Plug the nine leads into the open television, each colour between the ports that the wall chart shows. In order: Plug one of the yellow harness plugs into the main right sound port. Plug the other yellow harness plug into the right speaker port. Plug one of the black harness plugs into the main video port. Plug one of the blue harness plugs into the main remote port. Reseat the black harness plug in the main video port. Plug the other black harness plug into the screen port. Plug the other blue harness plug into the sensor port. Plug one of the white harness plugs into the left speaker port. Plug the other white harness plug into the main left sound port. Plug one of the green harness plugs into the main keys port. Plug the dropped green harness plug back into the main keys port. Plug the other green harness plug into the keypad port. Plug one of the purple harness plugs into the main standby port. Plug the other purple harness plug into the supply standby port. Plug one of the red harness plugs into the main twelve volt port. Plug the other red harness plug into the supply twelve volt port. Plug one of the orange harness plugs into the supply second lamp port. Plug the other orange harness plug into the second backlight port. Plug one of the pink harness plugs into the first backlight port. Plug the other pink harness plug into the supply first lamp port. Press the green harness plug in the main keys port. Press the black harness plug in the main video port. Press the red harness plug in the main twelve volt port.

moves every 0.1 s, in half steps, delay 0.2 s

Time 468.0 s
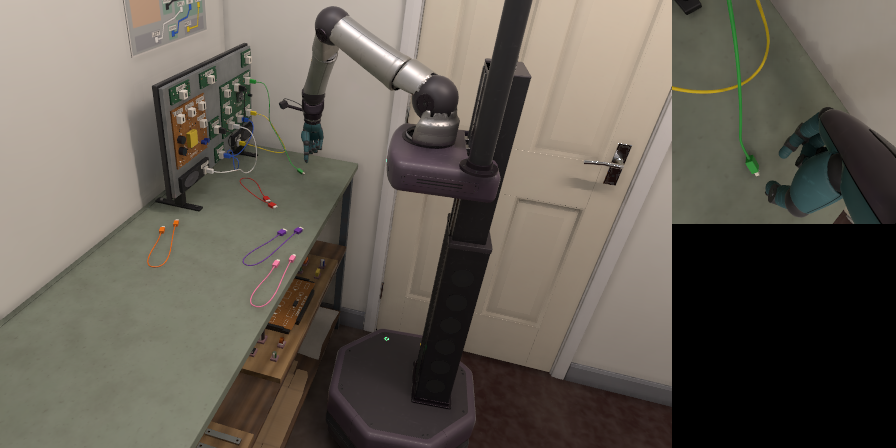C533 R486694657499586448502552586017t515524624i515569625m507544574r490540566l479539560e503570602

R488510493505504475500
R480514489508506464500t500498500
R478516488508508458500
R480514487510508457500e438596425
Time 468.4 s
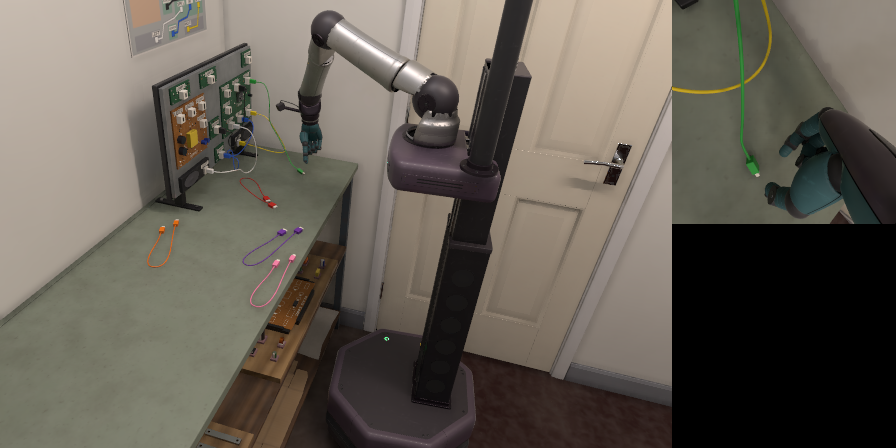C533 R485696656506586450509550586021t515522624i515571625m507544574r490540566l479539560e498575597

R482514489510508457500e447604428
R480516487510506457500e457614433
R480518487509506460500e471612452
R480524489506504471500e487594470
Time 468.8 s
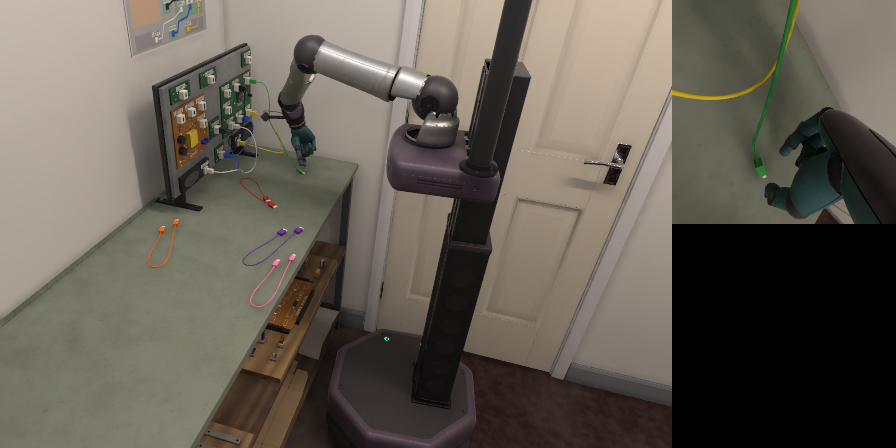C533 R482698655525585454524541588021t515522624i515572625m507544574r490540566l479539560e489590585

R485526492e494572487
R492520494e498542494
Re499522498
R501504498500500500500
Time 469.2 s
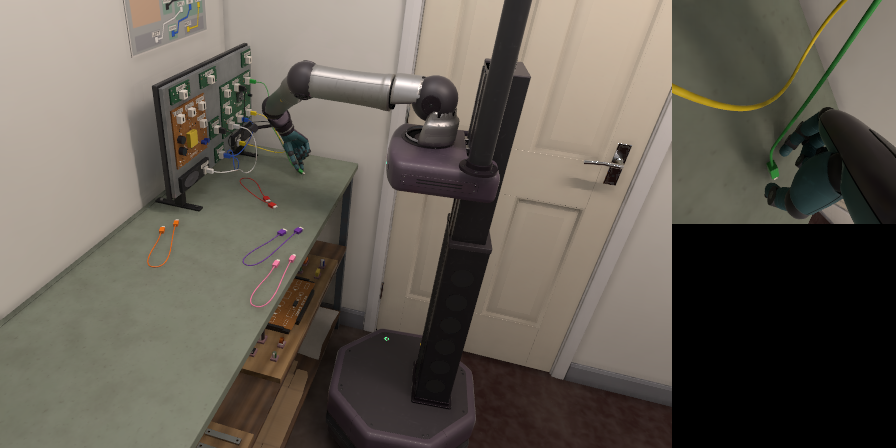C533 R480702654535582455530535589021t515522624i515572625m507544574r490540566l479539560e487603581

Rt500505500i500495500
hold
R501504498t500505500
Rt500504500i500495500
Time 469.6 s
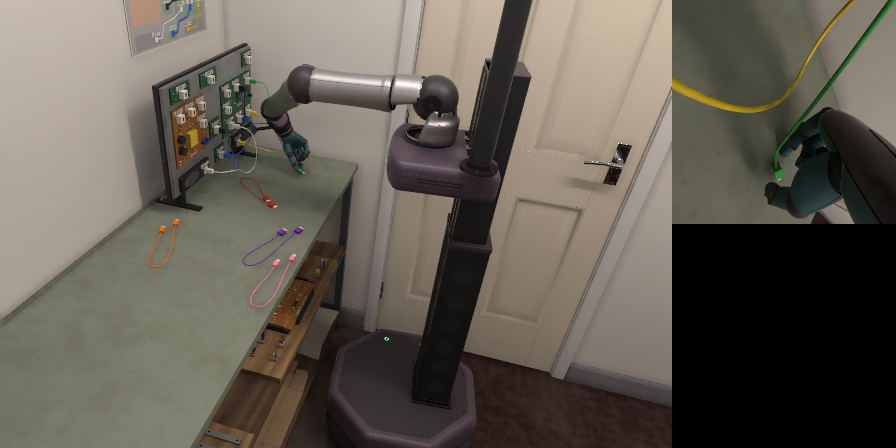C533 R479702653535582455530535589016t515525624i515568625m507544574r490540566l479539560e487604581

Rt500504500i500495500
Ri501495500
Rt500504500i501495500
Rt500504500i501495500
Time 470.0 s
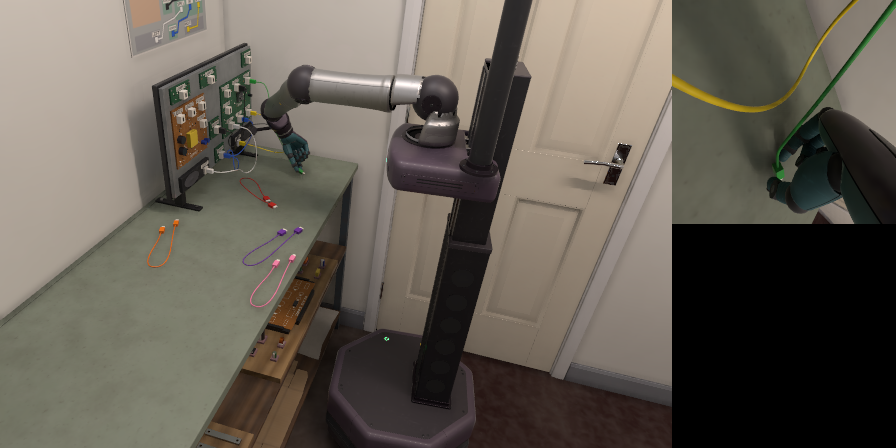C533 R479703653535582455530535589008t515530624i515563625m507544574r490540566l479539560e487604581

Rt500504500i500495500
Rt500501499i500498499
Rt501505498i501494498m500500499r500500498l500500499
Rt501510497i501491496m500500497r500500497l501500497
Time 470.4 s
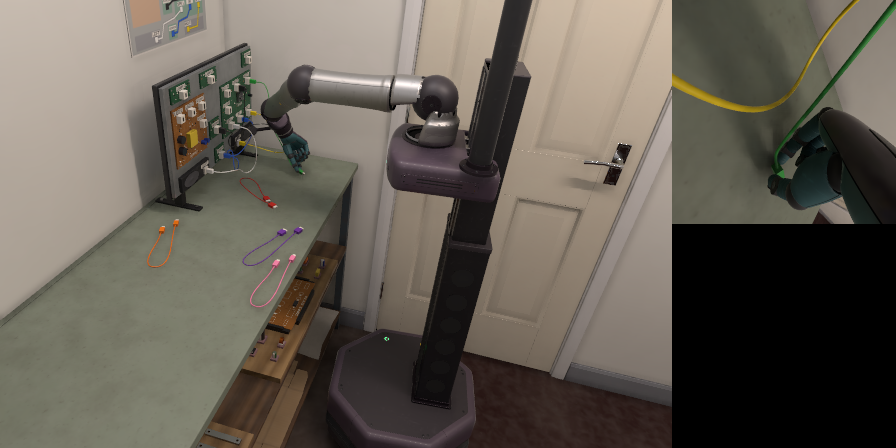C533 R479703653535582455530535589005t515531625i516560626m507544574r490540566l479539560e487604581

Rt501510497i501491497
Rt501509498m500500497r500500497l501501497e499510496
Rt501506498i501495498m500500497r500500497l501501497
R502498499t501502500i500498500m500500497
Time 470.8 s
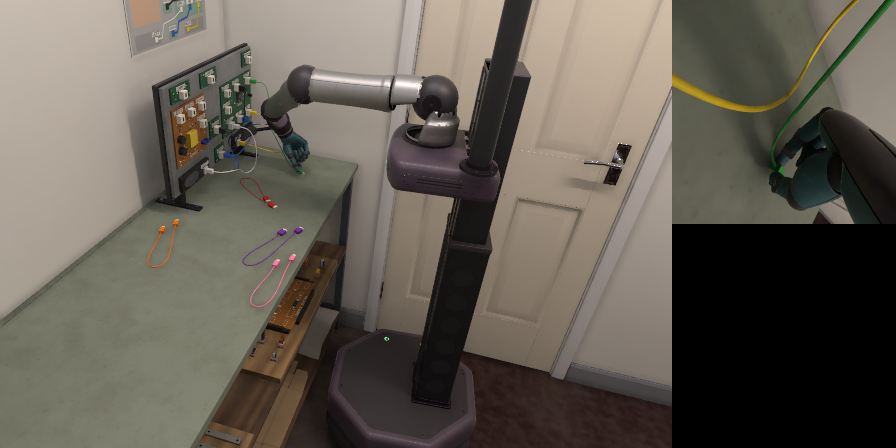C533 R479703653535582455530535588000t515535623i516557624m507544571r490540563l479539557e487604581

Rt501501500m500500497r500500497l500500498
Rm500500497r500501498l500501499
Rt501503500i501496499
R502490499t501504499
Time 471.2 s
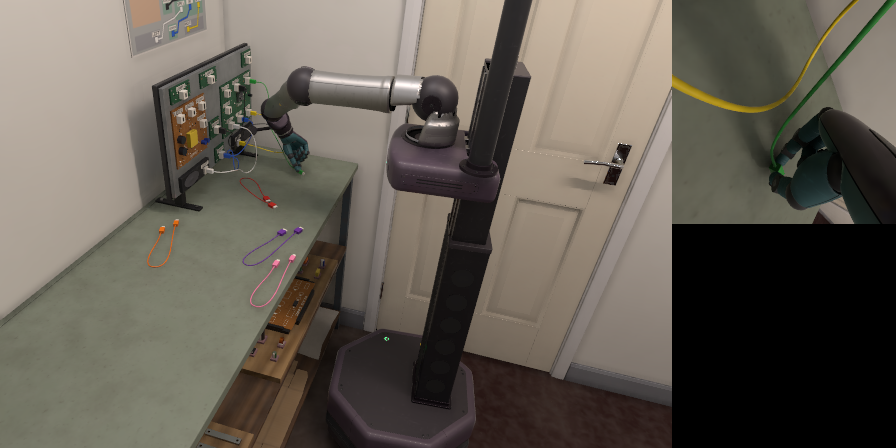C533 R479703653535582455530535589001t515534624i516557625m507544568r491540560l479540554e486605580

R502482499r499501500
R500468500t500505499i500496499
R502460499
R501466498
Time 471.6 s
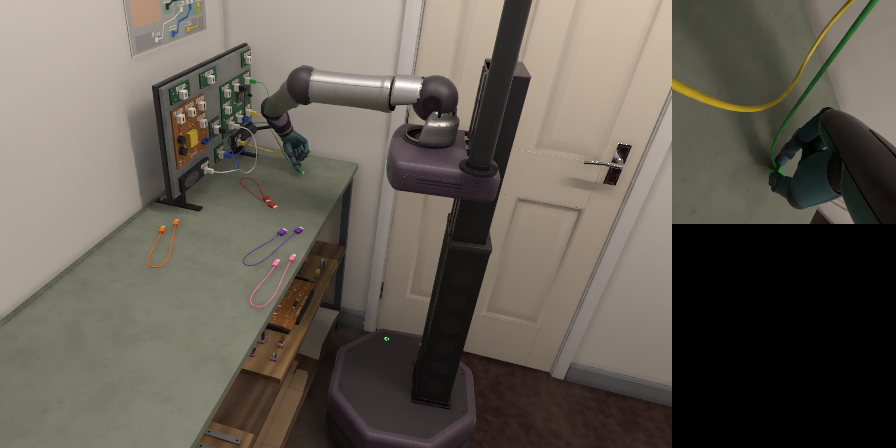C533 R479701653535582455530535589001t515535624i516557625m507544566r490541559l479541554e486604580

hold
Rt502504499i501494498
hold
hold
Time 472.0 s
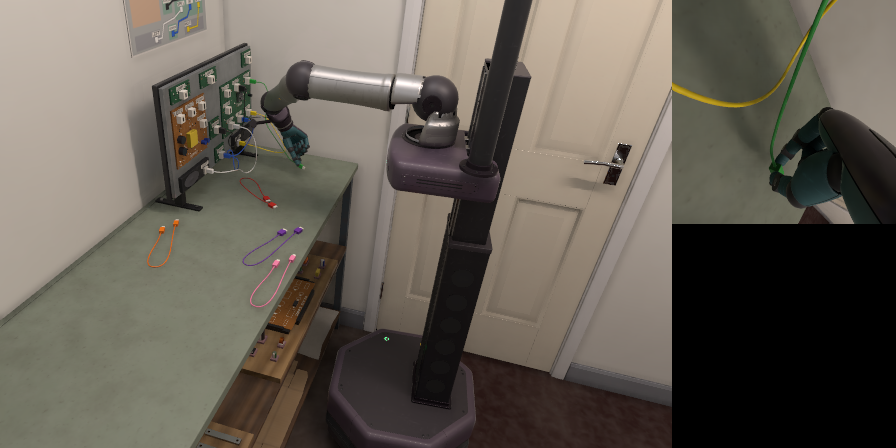C533 R479696653535582455530535589000t515535624i516557625m507544566r490541559l479541554e486601579

R526498517t501508497i501491497
R551496533t501511496i502489496m500500498r500501498l500500499
R581494553l500500498
R589490561i502489496m500501498r500501497
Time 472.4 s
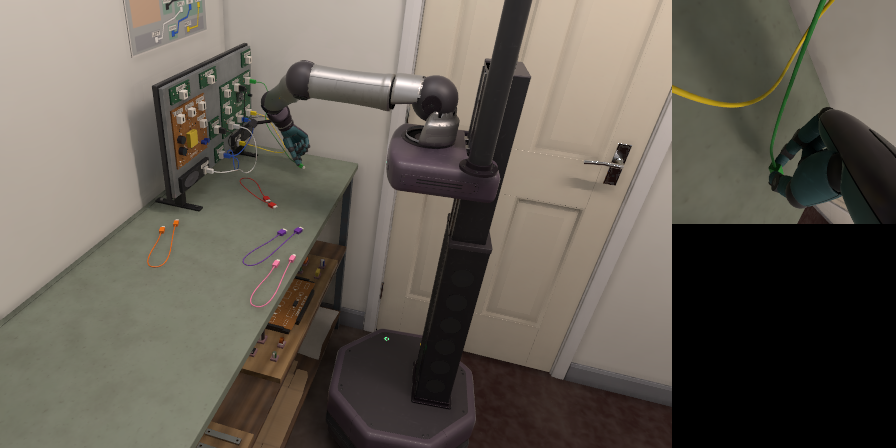C533 R482696655535582455530535589000t515536624i516556625m507544566r490541559l479541554e486601580

R568478553500504506500t502510497m500501498l500501498
R531466535502506512500r500501498
R496462516501514525500
R476464503501520533500e507452508
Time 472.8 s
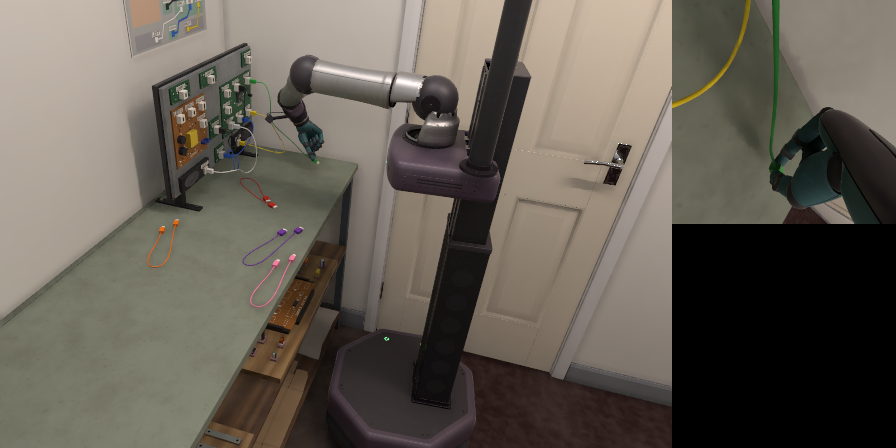C533 R493694664532583454531536588000t515536623i516556625m507545564r490542556l478542551e488597586

R468466497501524539500
R463468494502526541500
R458466494502528543500
R459466496502530543500
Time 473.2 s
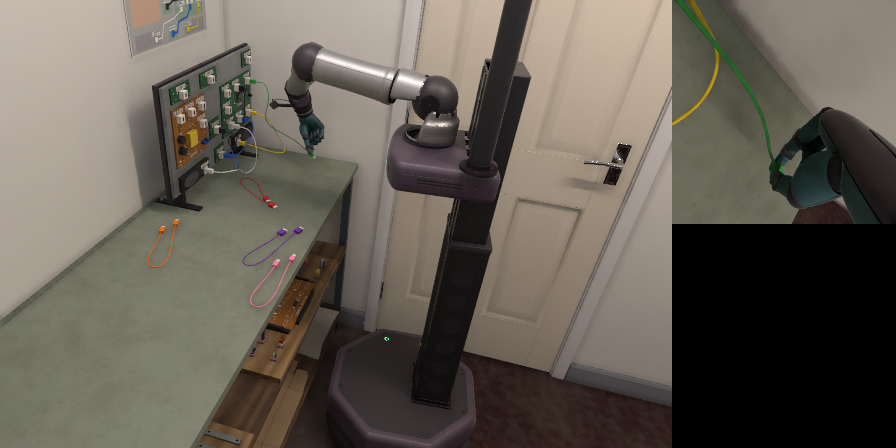C533 R488689664510588453533542585000t515536623i516556625m507545563r490543556l478542551e490589587

R459466496502532541500
R460464497501532539500
R460462499501532539500
R461460501503534539500
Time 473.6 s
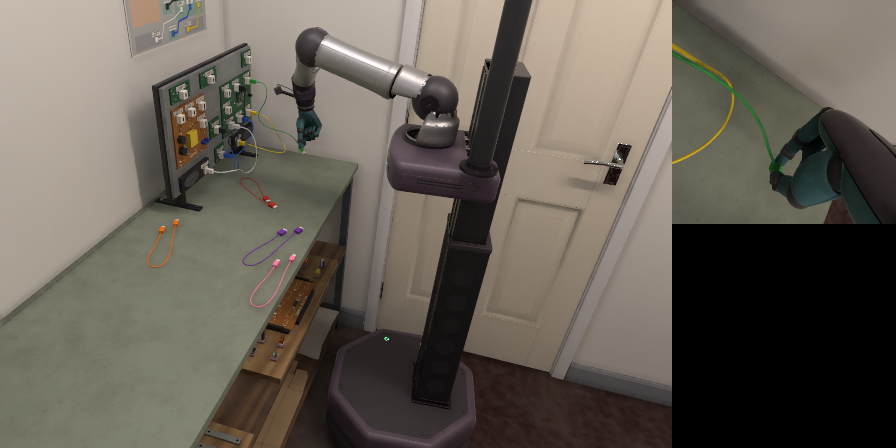C533 R479683664481587455537549579000t515536623i516556625m507545563r490543556l478542551e492579588

R461460503503534539500
R461458503503536537500
R464458505501536537500
R464456506500536535500
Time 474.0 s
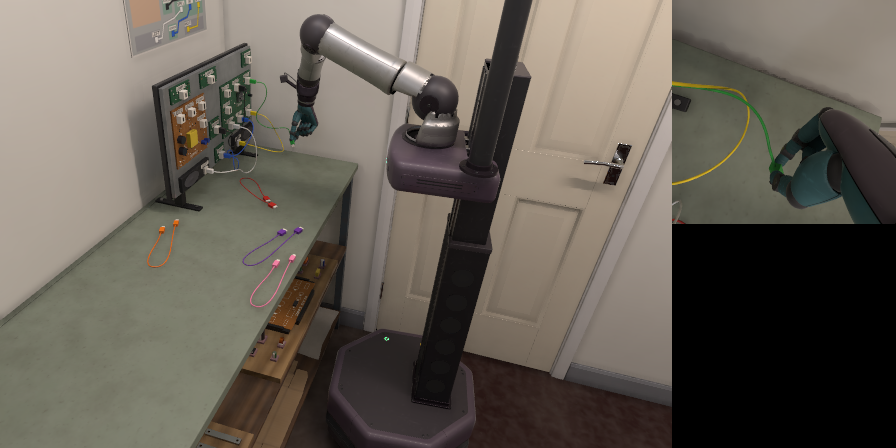C533 R472677664455581462540556573000t515536623i516556625m507545563r490543556l478542551e495571588

R467454508500538535500
R469454509500538534500
R471454509500538534500
R474454510500538534500
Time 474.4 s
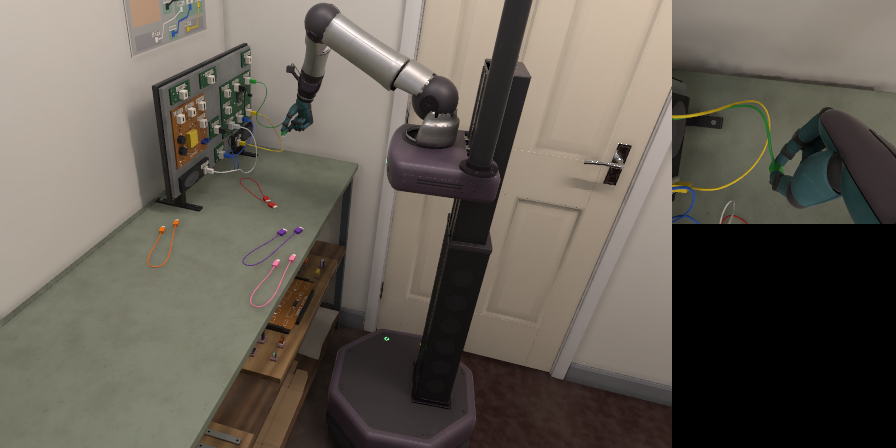C533 R465669666434570474543564564000t515536623i516556625m507545563r490543556l478542551e498564588

R474452512499540532500
R476452511499540532500
R477450513499540532500
R479452513497540530500
